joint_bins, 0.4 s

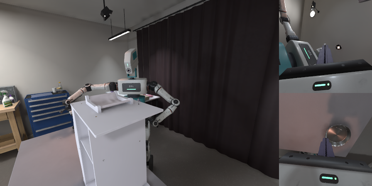R joints 75 91 -97 75 -75 82 25, 275 -602 122, -18 21 -96, -71 -71 -2, 2. L joints 42 48 -86 97 29 89 -8, 332 100 388, -9 -57 82, 79 45 41, 2. Torso joints 400. Base. Camera 1377 249 703, -97 -13 -22, -12 99 -3

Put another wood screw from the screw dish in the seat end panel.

150 129 165 182 99 143 179 0 128 128 128 128 128 128 128 0 128 128 128 128
